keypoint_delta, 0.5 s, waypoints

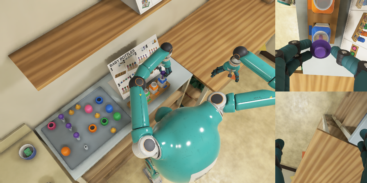R 554 1172 771, 0 100 1, -95 0 30, 126, tips 0 -75 146, 12 74 147, -12 74 147. L 192 1270 873, 3 100 -3, -68 4 74, 31, tips 0 25 146, 12 -24 146, -12 -23 147. Base. Camera 1453, 1 87 49, 100 -2 0

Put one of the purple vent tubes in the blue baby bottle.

R500500500 L500546500510499489489501511t500497499i500502499m500502499 B500500500
